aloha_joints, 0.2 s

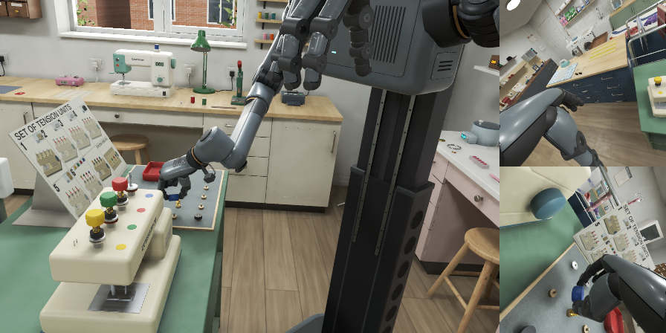R joints -10 40 -38 99 -21 -76 82, 402 -363 76, -14 -31 -94, 80 -59 8, 12, tips 16 26 124, 25 65 125, 6 45 64, -14 42 56. L joints 37 67 -12 127 61 -95 48, 548 258 542, 0 0 -100, -100 0 0, 96, tips 17 13 122, 29 -106 123, 6 -107 125, -18 -107 121. Torso joints 865. Camera 858 515 597, -59 -70 -40, -78 62 6
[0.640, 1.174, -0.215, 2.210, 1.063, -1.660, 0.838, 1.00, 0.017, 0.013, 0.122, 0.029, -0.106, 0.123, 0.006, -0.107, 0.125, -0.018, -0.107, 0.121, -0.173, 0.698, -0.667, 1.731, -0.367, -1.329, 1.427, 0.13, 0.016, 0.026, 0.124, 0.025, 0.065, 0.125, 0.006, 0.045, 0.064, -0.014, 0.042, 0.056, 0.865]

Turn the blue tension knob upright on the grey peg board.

[0.639, 1.174, -0.215, 2.211, 1.063, -1.659, 0.837, 1.00, 0.017, 0.013, 0.122, 0.029, -0.106, 0.123, 0.006, -0.107, 0.125, -0.018, -0.107, 0.121, -0.244, 0.722, -0.573, 1.770, -0.297, -1.239, 1.495, 0.00, 0.018, 0.037, 0.121, 0.024, 0.056, 0.122, 0.006, 0.045, 0.064, -0.013, 0.042, 0.056, 0.865]
